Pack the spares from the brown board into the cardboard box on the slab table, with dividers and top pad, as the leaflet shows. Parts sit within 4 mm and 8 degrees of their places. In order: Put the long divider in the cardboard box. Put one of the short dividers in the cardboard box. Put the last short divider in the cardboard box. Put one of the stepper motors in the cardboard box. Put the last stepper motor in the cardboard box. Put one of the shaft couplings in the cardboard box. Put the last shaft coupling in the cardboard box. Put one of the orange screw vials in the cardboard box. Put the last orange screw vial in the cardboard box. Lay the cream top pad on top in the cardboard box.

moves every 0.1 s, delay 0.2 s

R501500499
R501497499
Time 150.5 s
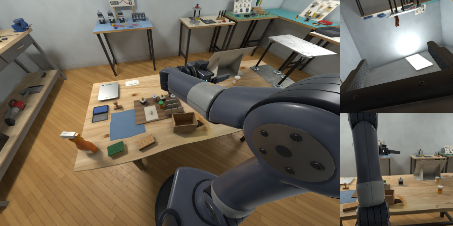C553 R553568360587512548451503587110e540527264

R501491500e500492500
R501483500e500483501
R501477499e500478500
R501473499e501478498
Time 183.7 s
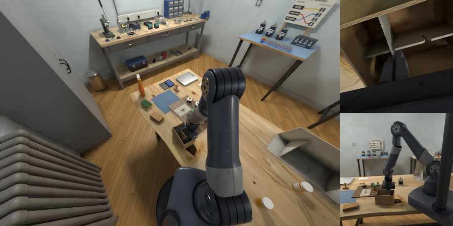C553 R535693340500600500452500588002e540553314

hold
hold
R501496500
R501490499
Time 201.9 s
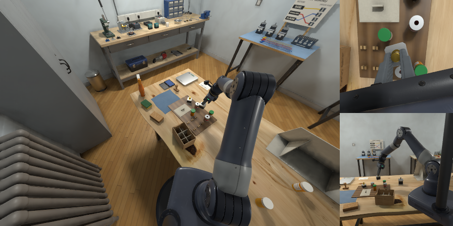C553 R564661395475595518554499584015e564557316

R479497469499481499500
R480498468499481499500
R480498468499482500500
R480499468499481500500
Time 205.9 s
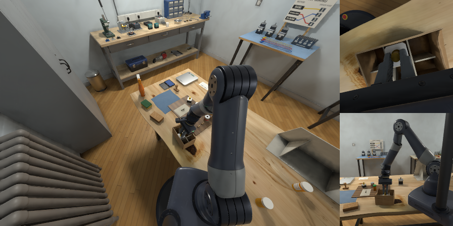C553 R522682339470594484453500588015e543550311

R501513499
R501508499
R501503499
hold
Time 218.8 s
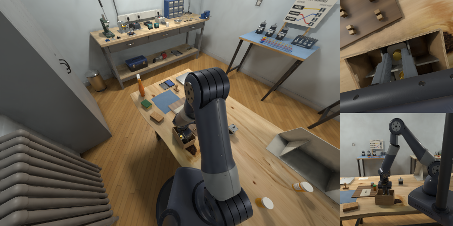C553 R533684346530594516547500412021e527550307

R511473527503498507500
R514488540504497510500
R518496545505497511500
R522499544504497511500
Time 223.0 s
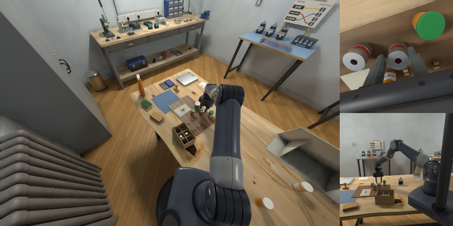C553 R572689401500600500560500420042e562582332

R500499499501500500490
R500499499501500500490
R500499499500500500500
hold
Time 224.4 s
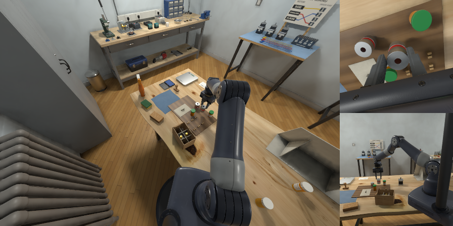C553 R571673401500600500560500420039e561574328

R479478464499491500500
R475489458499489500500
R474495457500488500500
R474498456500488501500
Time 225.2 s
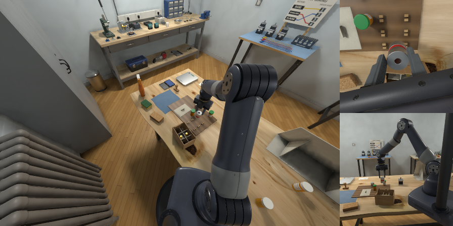C553 R553660371500600500580500440039e552547308

R474502456499488500500
R474502456499488501500
R474503456500489501500
R475504457500489500500
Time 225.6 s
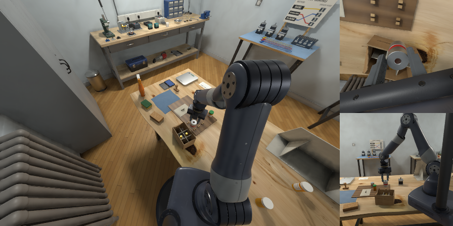C553 R542662352500600500590500456039e546540298

R477503461499490500500
R482502469499492501500
R488502479500494501500
R494501489
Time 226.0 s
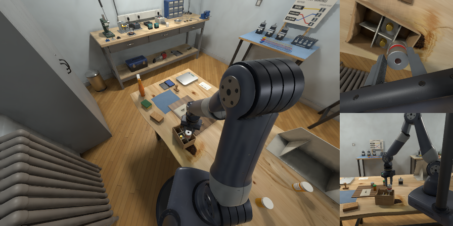C553 R531663335500600500595500470039e541535289

hold
hold
hold
hold
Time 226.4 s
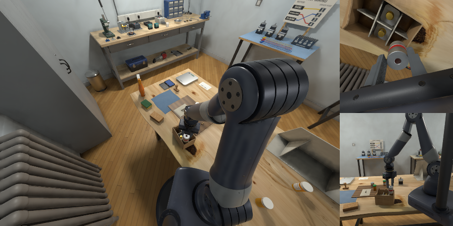C553 R529664331500600500597500474039e540534287

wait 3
R501507501
R501514503500499500500
R500517502
R500517499
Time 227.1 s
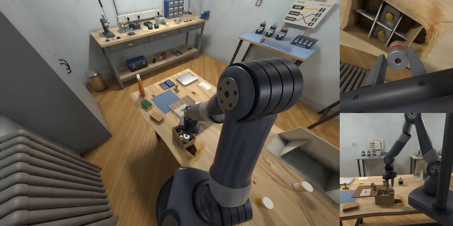C553 R529666332500600500597500474039e539535288

R500516497
R501514498
R501513499
R501514499
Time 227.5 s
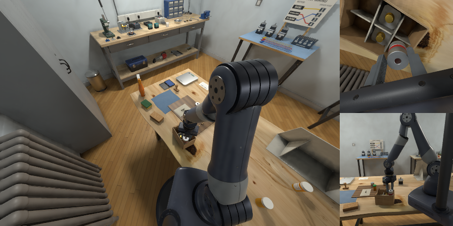C553 R529674332500600500597500475039e538539295

R500513499
R500511499
R501510499
R501509499
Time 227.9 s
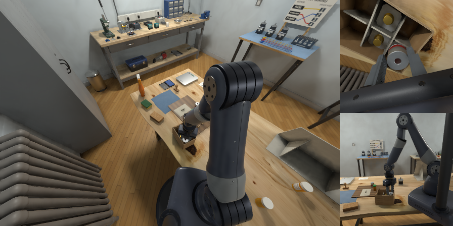C553 R529680331500600500597500475039e536542301

R501509499
R501507499
R500503500
hold
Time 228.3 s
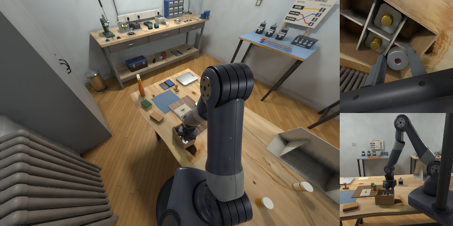C553 R529685331500600500597500475039e536545305

R501499499
hold
hold
hold
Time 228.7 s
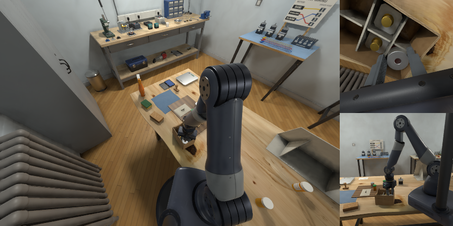C553 R529685331500600500597500475039e535546305

R500500499500500500510
R500500499500500500503
R501496500
R501489501
R501478503
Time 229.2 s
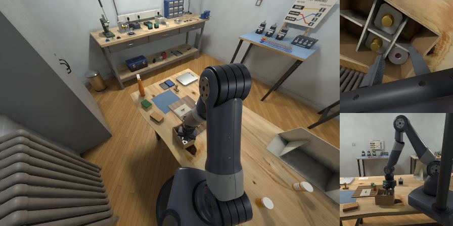C553 R529685331500600500597500475042e535546306

R501467505501500500500
R505465514504500500510
R511472530508501500500
R516483542511502501500
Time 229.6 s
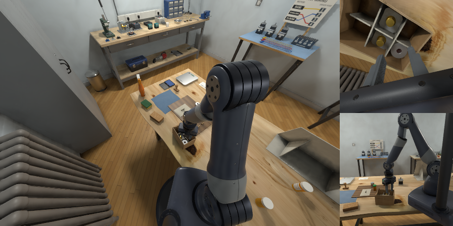C553 R529674334500600501597501475042e537541298

R519492549514502501500
R520497550514502500500
R520499550512501500500
R520500550509501500500
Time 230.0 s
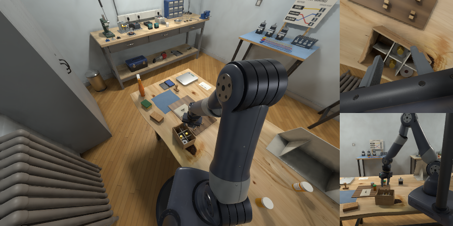C553 R536668352499598518596506473052e542538296

R520500550506502500500
R520501548503502500500
R520503547499502500500
R520504545495502499500
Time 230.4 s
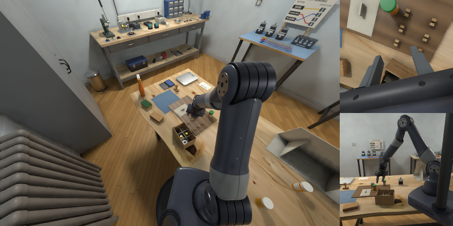C553 R544668374499596529595509472052e546544304

R520505545492502499500
R520507544491502499500
R520509544490502499500
R518513542492501499500
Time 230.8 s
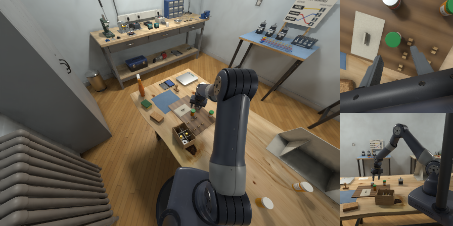C553 R552670394501598520595506468052e550555316

R517519538494501499500
R514522530496501499500
R509520521
R505512512
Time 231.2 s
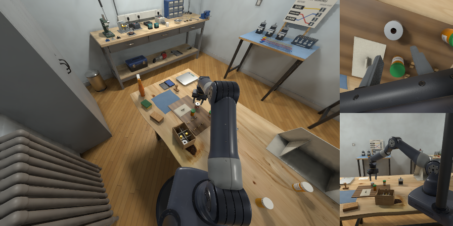C553 R560678411502600508594500466052e554576330

hold
R501500501
hold
hold
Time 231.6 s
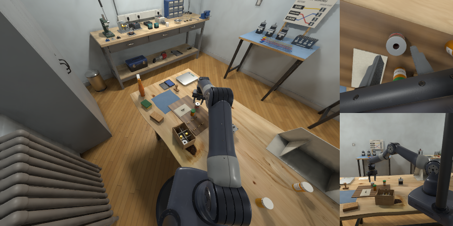C553 R561682416503600507594500466052e555588335

R502508499
R502516499
R502516500
R501509500
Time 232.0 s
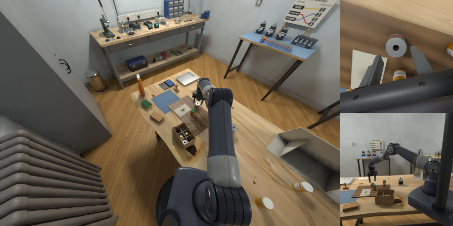C553 R562685416503600507594500466052e555589335

R501504499
hold
hold
R500499499500500500460
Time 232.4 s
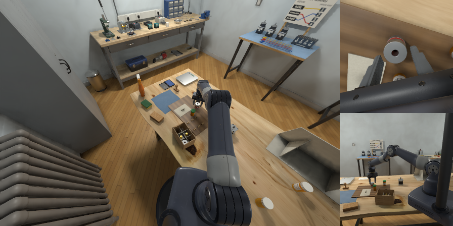C553 R562689416503600508594500466052e555592336

R500499499500500500460
R500499499500500500460
R501499499500500500460
hold
hold
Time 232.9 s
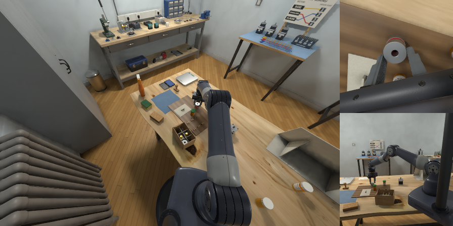C553 R562689416503600507594500466039e555592336

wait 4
R500499498
hold
hold
hold
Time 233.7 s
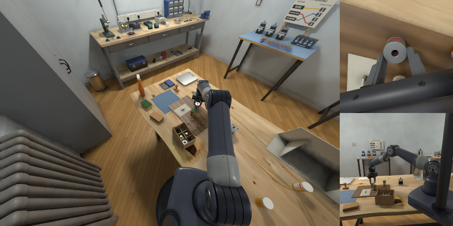C553 R562689416503600507594500466039e555592336

R501489499
R501477498
R501463499
R500454497
R496449492
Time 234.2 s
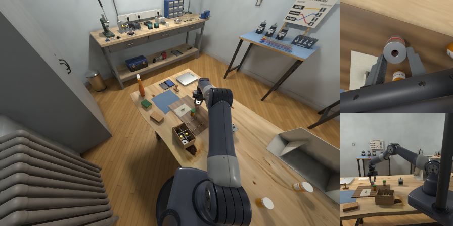C553 R562683416503600507594500466039e555589335

R491453484
R483467471500499500500
R477483460
R474492454500499500500
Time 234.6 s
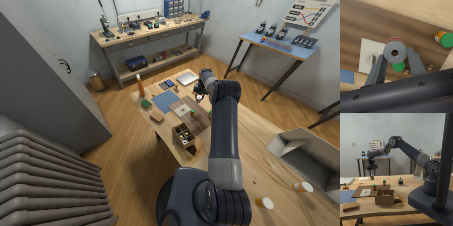C553 R559663411503600508594500466039e554575329

R474496453499498500500
R473499453
R473500452500499501500
R473501452500499501500
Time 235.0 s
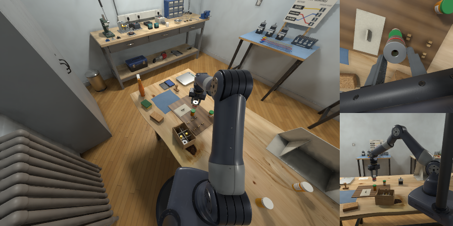C553 R550661394503600508595500468039e548557318

R473502453500498500500
R474503454
R476502457499499500500
R481501465499499501500
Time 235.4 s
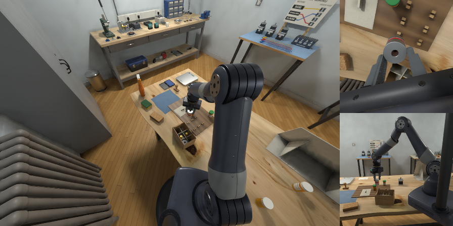C553 R536662372503600508595500470039e543546307

R487501475
R493501486
hold
hold
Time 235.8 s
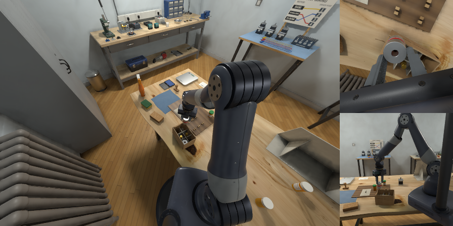C553 R529663359502600507596500471039e539541300

hold
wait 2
R497502491
R494506483
R495511484501500499500
